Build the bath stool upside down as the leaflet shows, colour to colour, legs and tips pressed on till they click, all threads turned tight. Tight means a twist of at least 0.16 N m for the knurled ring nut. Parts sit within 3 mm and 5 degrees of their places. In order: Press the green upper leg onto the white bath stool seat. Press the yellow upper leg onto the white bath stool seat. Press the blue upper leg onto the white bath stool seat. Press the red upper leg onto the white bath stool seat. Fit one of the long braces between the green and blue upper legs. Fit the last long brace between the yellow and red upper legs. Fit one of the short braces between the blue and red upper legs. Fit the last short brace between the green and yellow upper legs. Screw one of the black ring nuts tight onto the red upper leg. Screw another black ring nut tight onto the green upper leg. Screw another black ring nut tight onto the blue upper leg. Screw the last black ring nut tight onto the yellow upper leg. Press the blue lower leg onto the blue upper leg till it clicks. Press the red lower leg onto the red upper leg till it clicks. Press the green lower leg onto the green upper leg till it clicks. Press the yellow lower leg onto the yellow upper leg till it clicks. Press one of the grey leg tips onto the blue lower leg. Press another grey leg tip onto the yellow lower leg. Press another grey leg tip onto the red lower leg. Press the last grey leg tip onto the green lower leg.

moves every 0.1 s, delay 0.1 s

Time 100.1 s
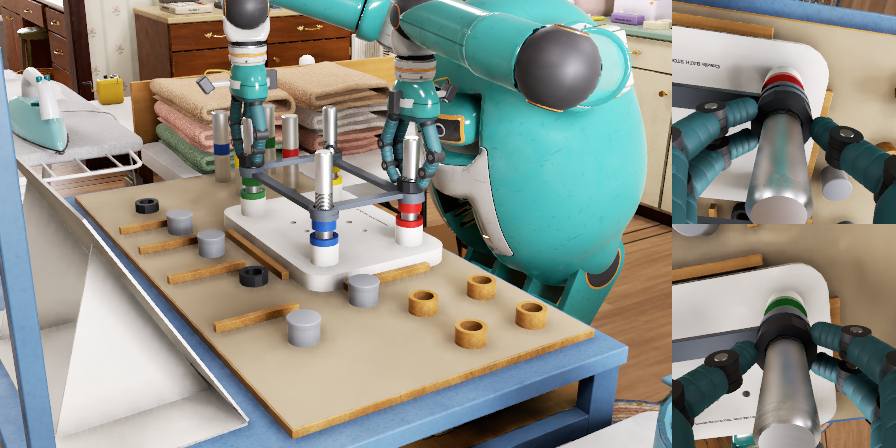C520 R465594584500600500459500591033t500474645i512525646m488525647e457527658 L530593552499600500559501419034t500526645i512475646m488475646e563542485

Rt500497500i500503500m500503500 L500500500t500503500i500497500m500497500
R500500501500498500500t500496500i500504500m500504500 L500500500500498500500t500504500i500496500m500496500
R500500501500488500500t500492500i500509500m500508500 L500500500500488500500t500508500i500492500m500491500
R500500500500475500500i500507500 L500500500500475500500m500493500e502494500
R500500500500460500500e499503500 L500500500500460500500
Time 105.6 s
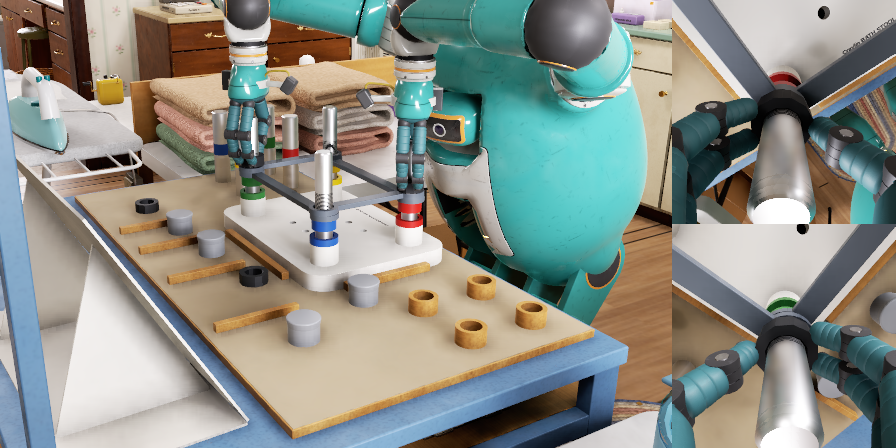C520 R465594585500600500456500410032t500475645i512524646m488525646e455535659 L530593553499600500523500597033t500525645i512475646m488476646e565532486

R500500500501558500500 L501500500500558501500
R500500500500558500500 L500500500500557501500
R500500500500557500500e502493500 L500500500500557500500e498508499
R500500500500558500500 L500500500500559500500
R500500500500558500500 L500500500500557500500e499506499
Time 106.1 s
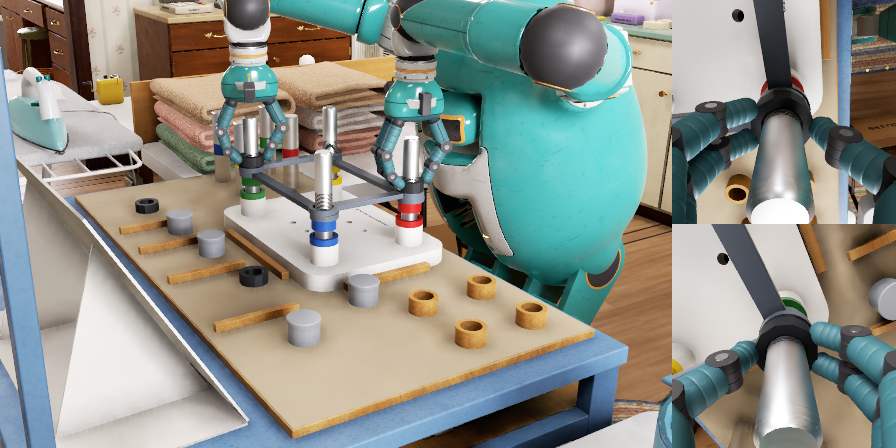C520 R465594584500600500400500497033t500475645i512524646m488525646e456531658 L530594552499600500597501525033t500525645i512475646m488476646e564537486

R500500500500558500500 L500500500500547500500
R500500500500557500500 L501500501500536500500
R500500500500547499500e502493500 L501500501500521500500
R500500500500535499500
R501500500500519500500
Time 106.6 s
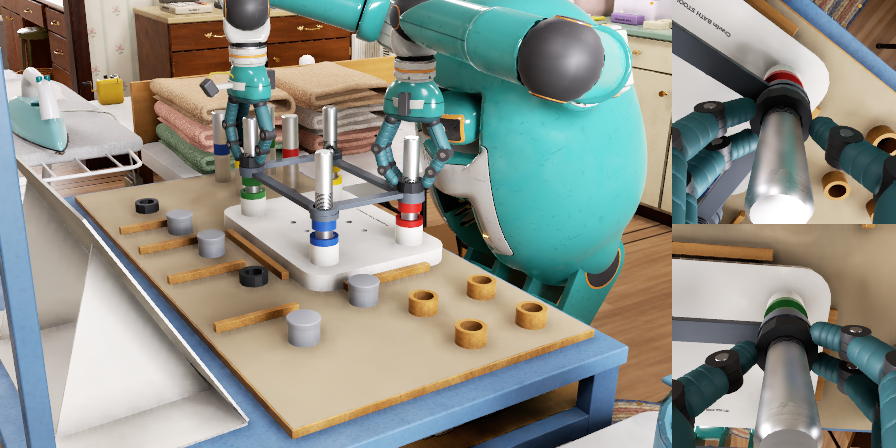C520 R465594584500600500450500587032t500475645i512524646m488525646e457527658 L530594552499600500588501452033t500525645i512474646m488477646e564540485

Lt500485495i500514497m500509498
R501500500500501500500
hold
hold
R501500500500499500500t500511497i500491498m500490498 L501499502t500488496i500511497m500507498
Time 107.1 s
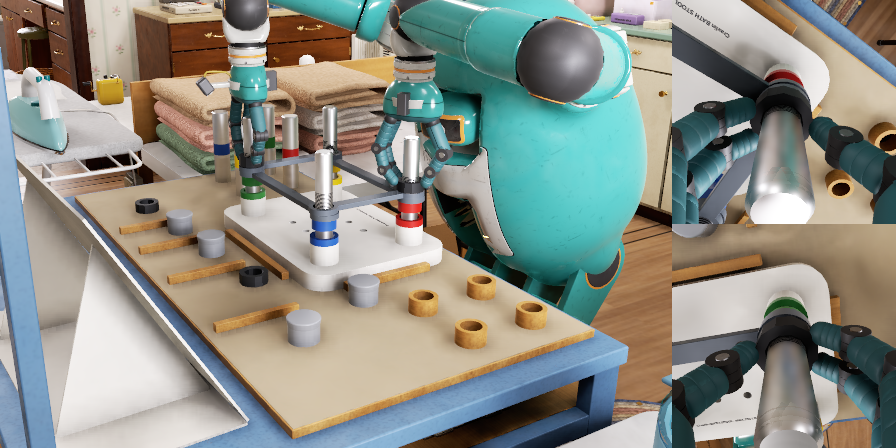C520 R465594584500600500461500592032t500475645i512525646m488525646e458527658 L530593552499600500588501452033t500525645i512474647m488477646e564540485

R501500500500498500500t500504499i500497499m500497499 Lt500496499i500504499m500502499
Rt500499500i500501500m500501500 Lt500501500i500499500m500499500
Rt500498500i500502500m500502500 Lt500502500i500498500m500498500
Rt500497500i500503500m500503500 Lt500503500i500497500m500497500
R500500501500497500500t500496500i500504500m500504500 L501497501t500504500i500496500m500496500
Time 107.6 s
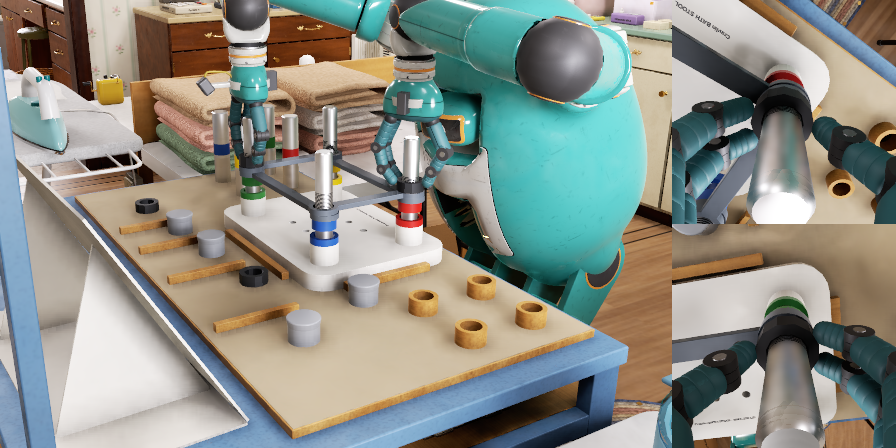C520 R465594584500600500459500591038t500473645i512528647m488528647e458527658 L530593552499600500587500451038t500528645i512472647m488474647e563540485

R500500501500487500500t500492500i500509500m500508500 L501486500t500512500i500490500m500487500
R500499500499475500500t500493500i500507500m500506500 L500473500t500510500
R500499500499461500500i500504500 L500463500m500492500e505477503
R500500501500449500500 L500460500e505476504
R500500501500443500500t500498501 L500464500501498500500e504482504
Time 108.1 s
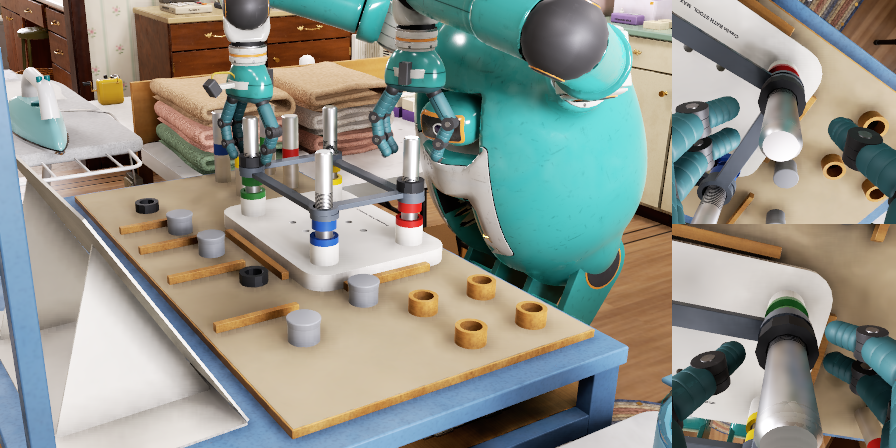C520 R465594584500600500416500555052t500465645i512535647m488535647e457529658 L530578552499600500587501451059t500539645i512463647m488462647e565531487

R500500500500442500500 L497473499501495500500e503487503
R500500500500443501500t500499500 L487483494500489500500
R500500500499443501500 L475490489499482499500
R500501501500441500500e499504501 L459495484500474499500
R499500501500441500500 L448498480500468500500
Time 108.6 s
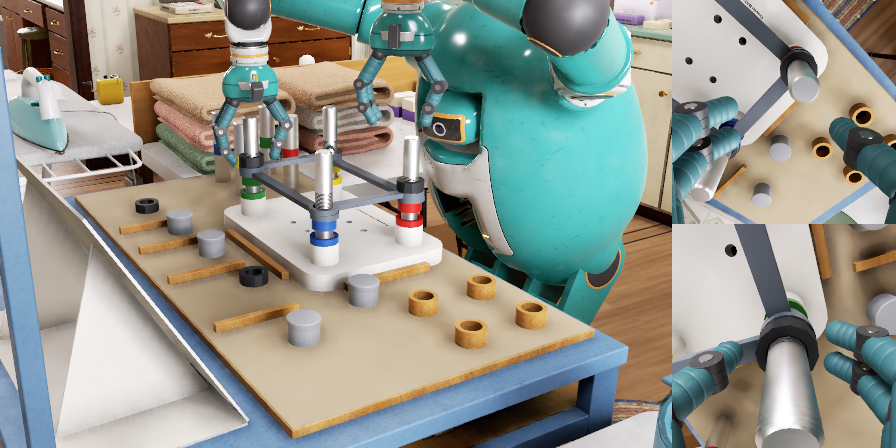C520 R465594585500600500408500461054t500464645i512535647m488535647e456533659 L523569549500600500596500471060t500539645i512462647m488462647e564527488

R499499500500442500500 L443500477499466500500
R499500500500443500500 L442501477499466500500e477499513
R499500500500442500500e499505500 L442501477499465500500e476497515
R499500501500442500500 L444503478499464500500
R499499500499442500500 L449512480499461501500
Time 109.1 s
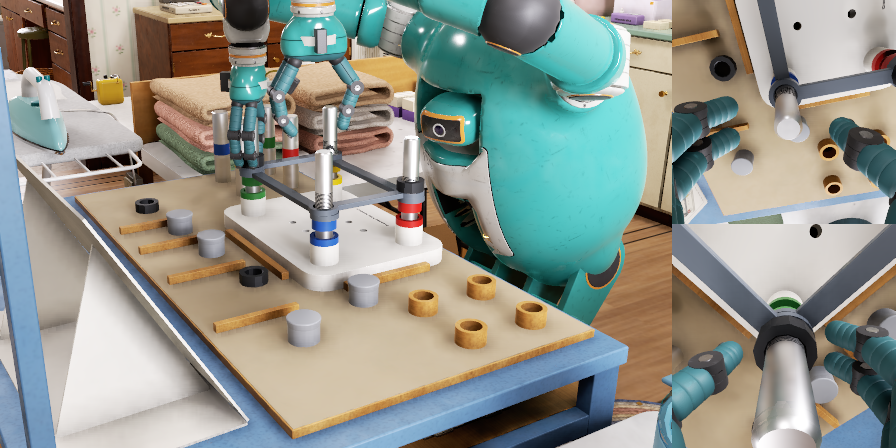C520 R465594585500600500492500400054t500464645i512535647m488535647e455536659 L492568537501600501594499534060t500539645i512462647m488462647e553528494

R500502500500442500500e499504500 L455525482499460501500
R500500499500442501500 L467535487499461501500
R500499499500443501500 L480542492499465501500
R500500500500442500500 L490546496499469501500
R499500500500442500500e499505500 L496545499499473501500
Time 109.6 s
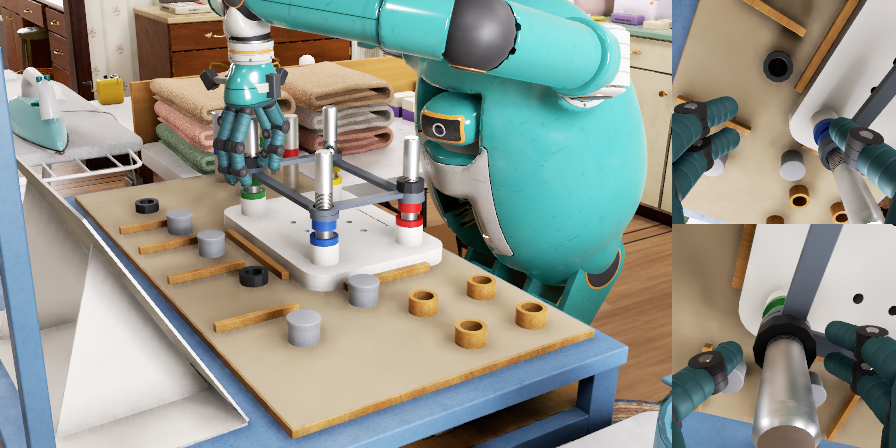C520 R465594585500600500585500447054t500464645i512535647m488535647e455538659 L473585530500600501549500587060t500539645i512462647m488462647e542534500

R500500500500443500500 L499543500500476500500e499515497
R500499499500441500500 L501542501500477500500
R500500499500442501500 L501536501500480500500
R500501499500445501500e499504500 L500528500500484500500
R500500500500453500500 L500516500500491501500
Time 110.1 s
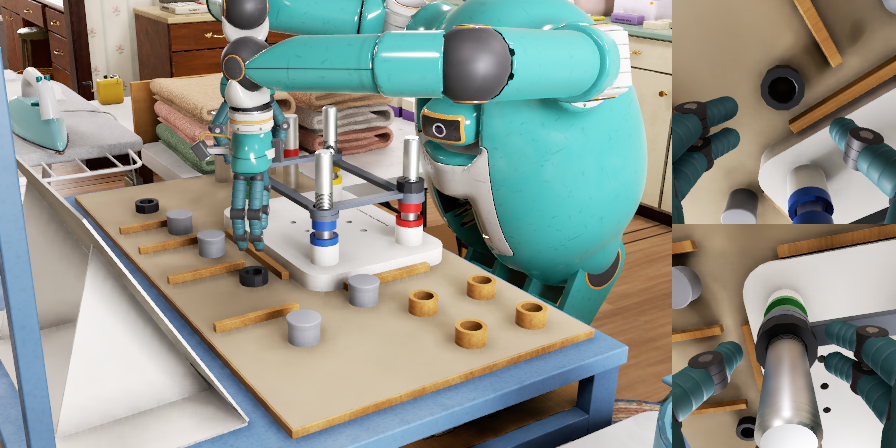C520 R465594584500600500581500558054t500464645i512535647m488535647e454542658 L473608530500600501506499600060t500539645i512462647m488462647e541545499

R500500500500465500500
R501500500500480500500
hold
hold
hold
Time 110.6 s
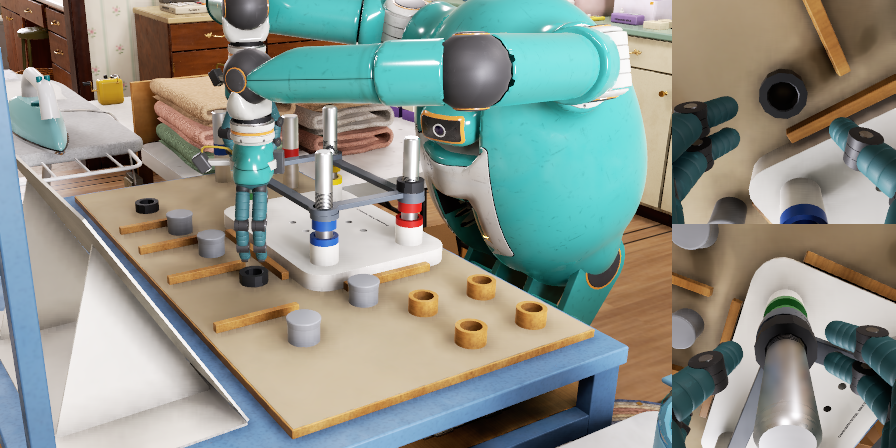C520 R465594584500600500557500582054t500464645i512535647m488535647e454543658 L473609530499600501504499600060t500539645i512462647m488462647e541545498

R500500500500502500500t500508500i500492500m500492500 L496510500500502499500
Rt500512500i500488500m500488500 L493521500500504499500
Rt500512500i500489500m500488500 L495526501
R499500500500501500500t500504499i500497499m500497499 L499524500
Rt500508498i500493498m500494498 L501516500
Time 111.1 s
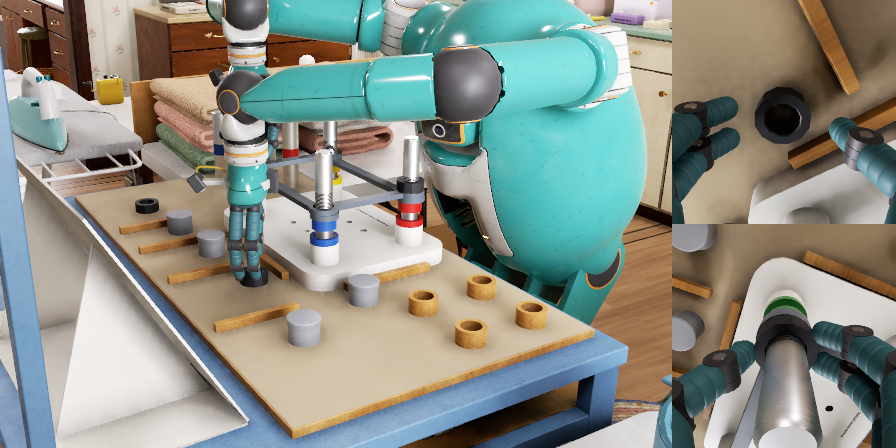C520 R465594584500600500559500581035t500473646i512526647m488526647e454543658 L471618530500600501507499600060t500539645i512462647m488462647e539550500

R500500500500502500500t500514495i500488496m500489496
R500499500500511500500t500515495m500488496
R500499500500523500500t500515495i500487497m500487497
R500499500500537500500e501494502
R500499500500548500500
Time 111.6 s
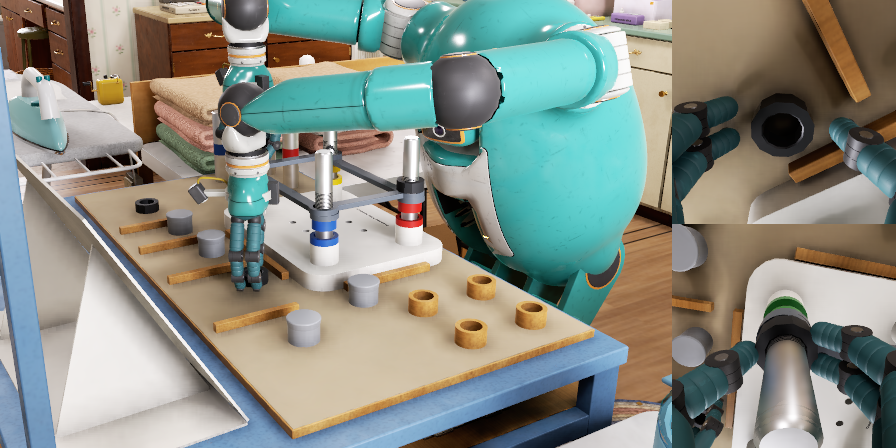C520 R465595584500600500577500564033t500475645i512525646m488525646e454543658 L471620530500600501507499600060t500539645i512462647m488462647e539552500

R500499500500554500500
R500500500500555500500e501494502 L500501500
R500500500500555500500
R500499500500555500500
R500499500500554500500
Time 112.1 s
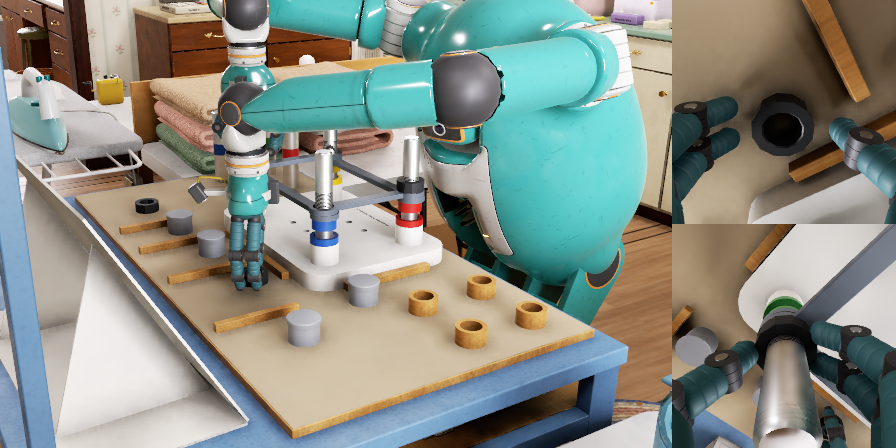C520 R465595585500600500591500460033t500475645i512525646m488524646e454539658 L471620530500600501507499600060t500539645i512462647m488462647e539551500

R500500500500553500500e501493501
R501500500500554500500
R501499500500554500500
R500499500500554499500
R501500500500555499500e502492500
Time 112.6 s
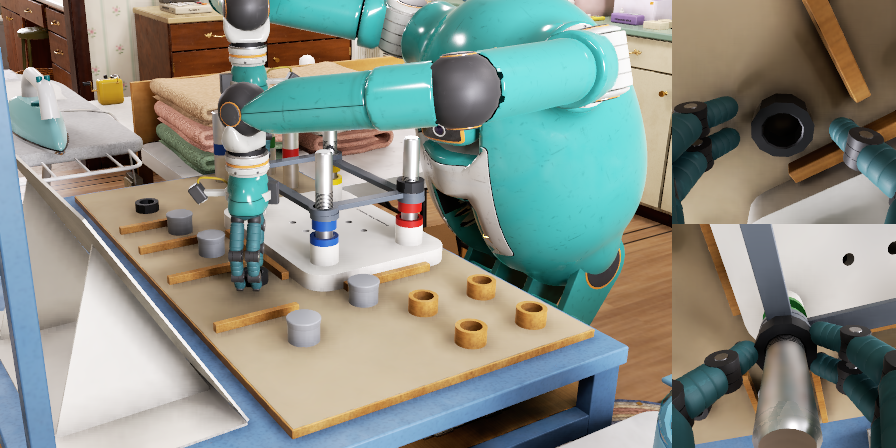C520 R465595585500600500525500403033t500475645i512524646m488524646e455537659 L471620530500600501507499600060t500539645i512462647m488462647e539552500

R501500500500555500500
R501500500500554500500
R501500500500554500500
R501500500500555500500
R501500499500554499500e502492499
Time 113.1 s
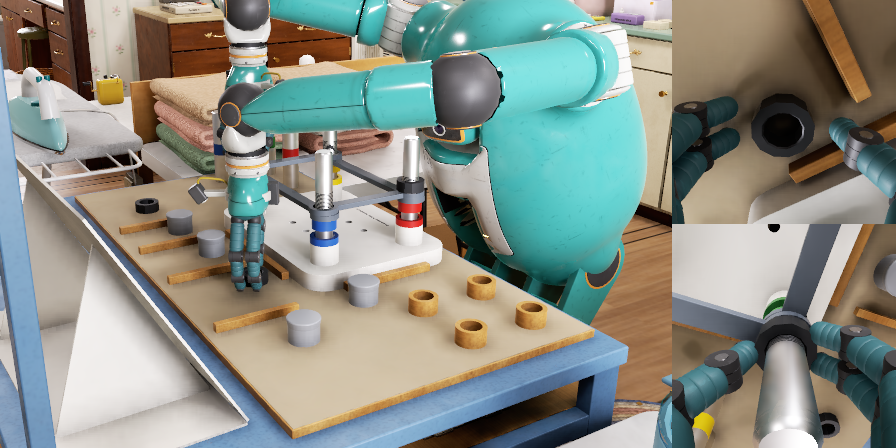C520 R465595585499600500430500429033t500475645i512524647m488524646e455534659 L471620530500600501507499600060t500539645i512462647m488462647e539551500

R500499499500554499500
R500500499501554500500
R501500499501554500500
R501500499500555500500e502492500
R500500500500552500500
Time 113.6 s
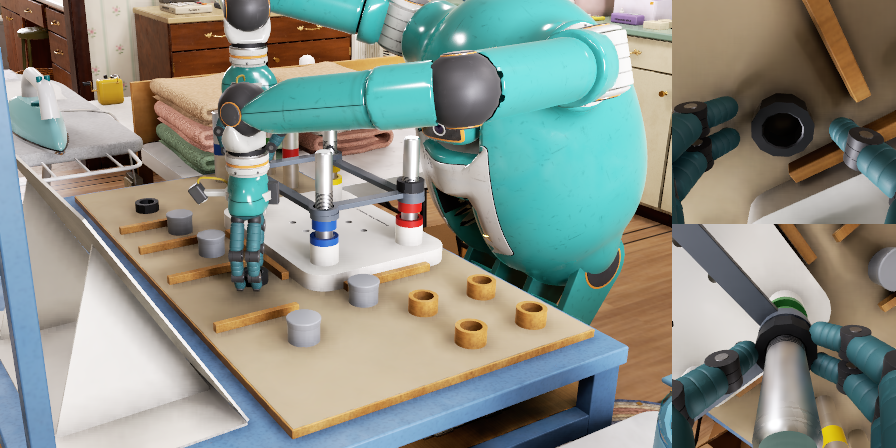C520 R465595584500600500402500522033t500475645i512524647m488525646e456531658 L471620530500600501507499600060t500539645i512462647m488462647e539551500

R500499500500544500500
R500500499500533500500
R501500500500519499500
hold
R503500502500502500500i500490497m500485496
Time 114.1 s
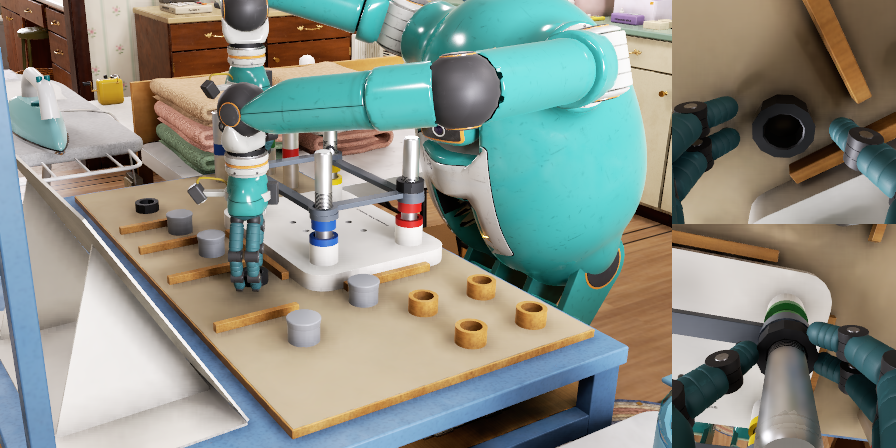C520 R464595584500600500432500573032t500475645i512523646m488526647e457529658 L471620530500600501507499600060t500539645i512462647m488462647e539551500

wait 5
L501499501
hold
hold
hold
R503499502t500507498i500495499m500492498 L501500500t500492500i500508500m500508500
Rt500499500i500499500m500499500 Lt500488500i500512500m500512500
Rt500498500i500502500m500501500 L501501500t500488500i500512500m500512500
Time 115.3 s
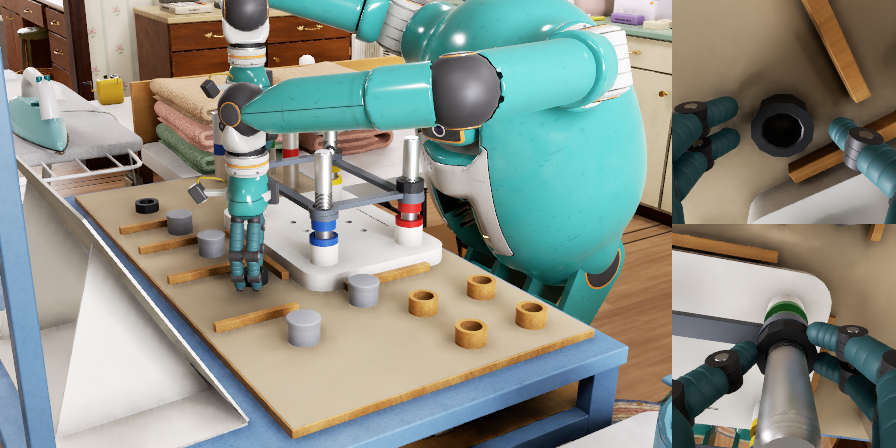C520 R464595584499600500432500574032t500475645i512523646m488526647e457529658 L471620530500600501507499600057t500538645i512463647m488464647e539551500

R503499502t500497500i500503500m500502500 Lt500498500i500501500m500501500
Rt500497500i500503500m500504500 Lt500495499i500505499m500504499
R501497500t500492500i500509500m500507500 L500498500t500489497i500509498m500509498
R500486500t500490500i500514499m500509499 L499492500500498500500t500482495i500514497m500514497
R500473500i500511499 L499485500500495501500i500512497
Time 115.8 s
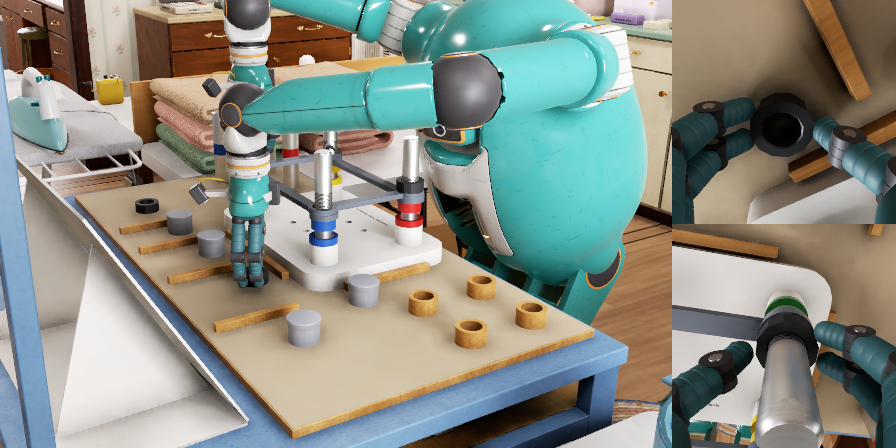C520 R465594584500600500433500574043t500470645i512529647m488531647e457529658 L471620530500600501507499600035t500526645i512474646m488474646e539552500

R500464500i500505500e506482501 L500479500499485500500i500512497m500513497
R500461500m500502500 L501475500500474500500t500485495
R499465500500498500500 L500469500500465500500
R498474501501495500500 L500468500500460499500
R490479504500489500500 L499463500500458500500
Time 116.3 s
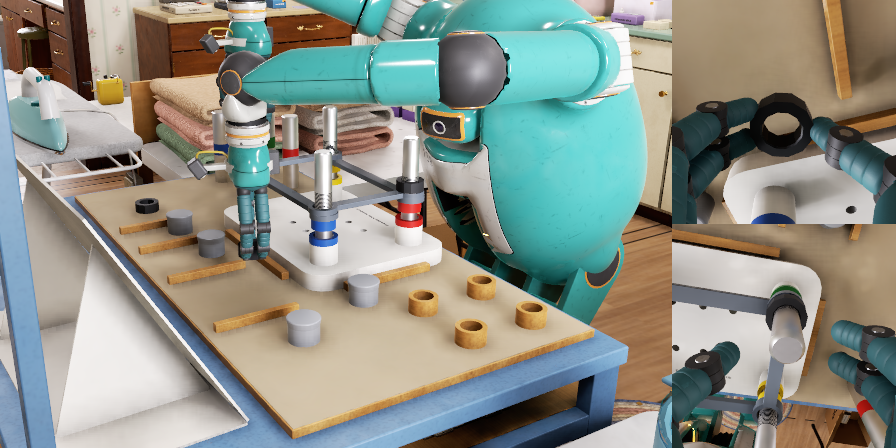C520 R465576584500600500432500573059t500462645i512539647m488538646e460521659 L471608530499600500471499596033t500525645i512475646m488475646e540545500

R479485509500481500500t500499500 L500463500500458500500
R464494516500474500500 L500464500500458499500
R451501521500470500500 L499464500500458499500
R444505523500467500500 L499464500499458500500
R445507523500465501500e497510511 L499464500499458500500e502476507
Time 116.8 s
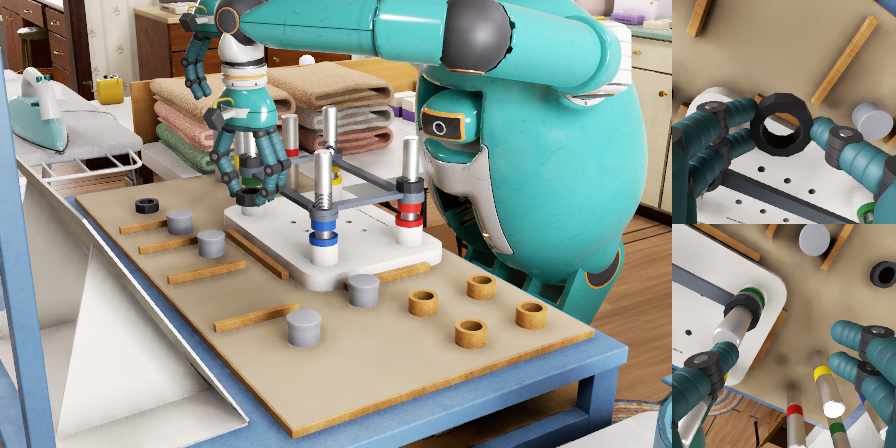C520 R450570591500600500409500542060t500461645i512538647m488538646e459523664 L471588530499600501411499546033t500525645i512475646m488475646e541534501

R448513523500462501500 L501465500500457499500e502476508
R452520521500461501500 L503467500500458499500
R459529517500461501500 L504470500500458500500
R468537513500461501500 L506474501500457500500
R478541509500464501500 L510478501500458499500
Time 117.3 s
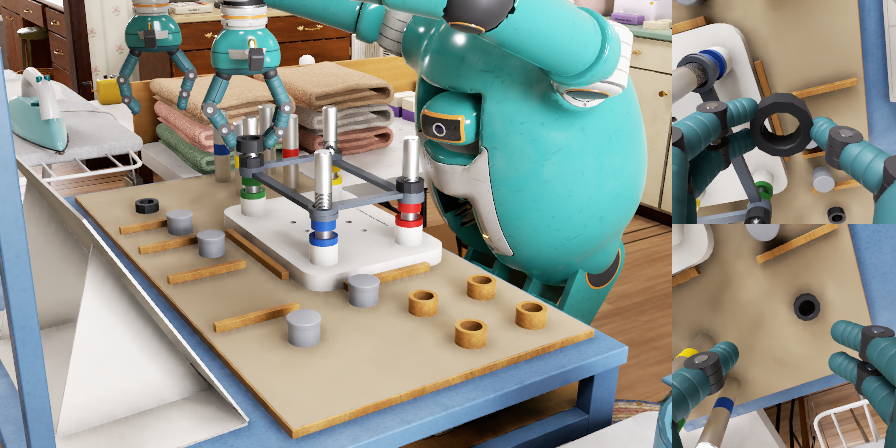C520 R423579602500600500403500474060t500461645i512538647m488538646e457531668 L472570530499600500405499469033t500525645i512475646m488475646e542522505

R485543506500467501500e496518502 L512480501500458499500
R492544503500471500500e497516501 L515485502500458500500
R497543501500474500500 L518488502499458500500
R499536500499478500500 L521492503500457499500e519484495
R500528500499484500500 L523496503500457499500
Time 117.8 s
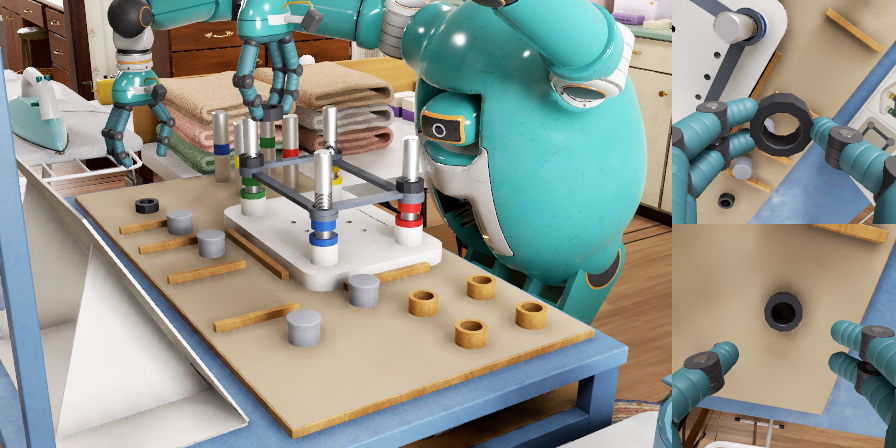C520 R415604605500600500438500422060t500461645i512538647m488538646e454544669 L481560531499600500463500407033t500525645i512475646m488475646e551513503

R500516500500491501500 L526500504500457500500
L527505504500458500500
L525512503500458499500
L520518503500458499500
L511520502500465500500
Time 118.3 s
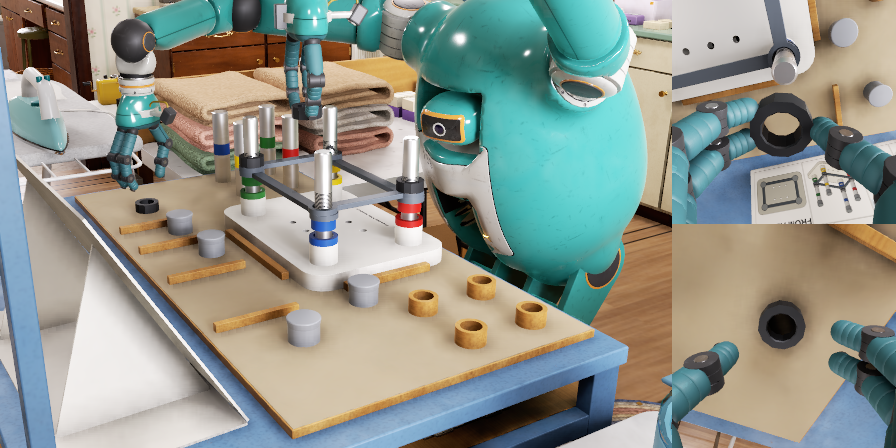C520 R415610605500600500447500415060t500461645i512538647m488538646e454545669 L493562533499600500534500406033t500525645i512475646m488475646e560509500

L503519501500475500500
L500512500500486500500
hold
hold
hold
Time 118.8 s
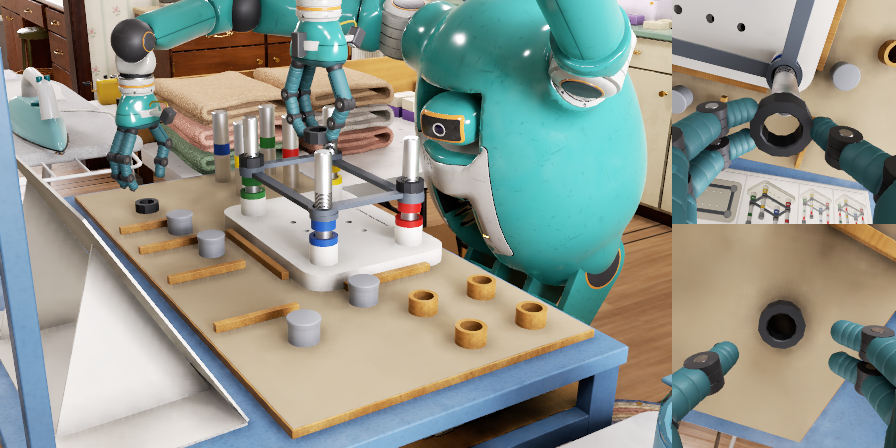C520 R415610605500600500447500415060t500461645i512538647m488538646e454545669 L496570533499600500568500427033t500525645i512475646m488475646e562510498

R501509501500511500500 L503506501500500501500
R501519502500520499500 L505511502499500502500e505499498
R501527502500516499500 L504513501
R500528501 L501513501
R500520500500502500500 L500521501
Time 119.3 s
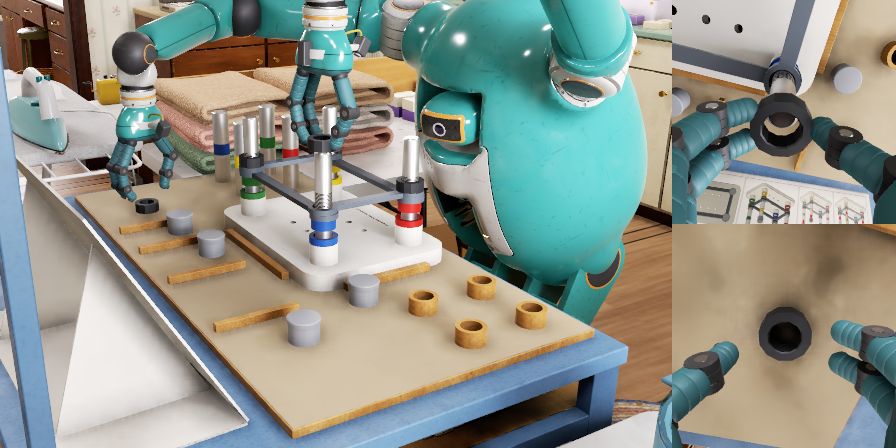C520 R415617606500600500432500427060t500461645i512538647m488538646e454548669 L498573534497600499568501427033t500525645i512475646m488475646e563510497

R500507499 L500527500
L500530500
L500531500
L500526500
L500519500
